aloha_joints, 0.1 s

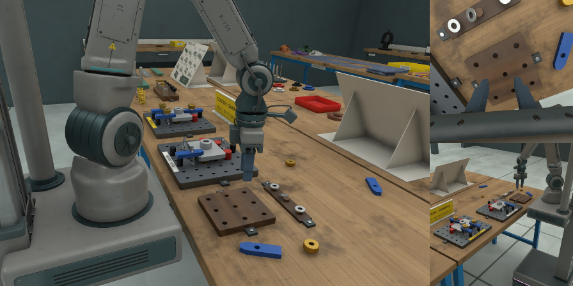R joints -34 10 -43 140 14 33 3, 364 -32 114, 0 1 -100, -40 -92 -1, 40. Torso joints 541. Base. Camera 10 -590 460, 40 83 -39, 91 -42 3
[-0.600, 0.170, -0.757, 2.450, 0.238, 0.579, 0.059, 0.36, 0.541, 0.000, 0.000, 0.000]

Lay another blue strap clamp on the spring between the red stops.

[-0.425, 0.198, -0.799, 2.462, 0.271, 0.556, -0.100, 0.36, 0.541, 0.000, 0.000, 0.000]
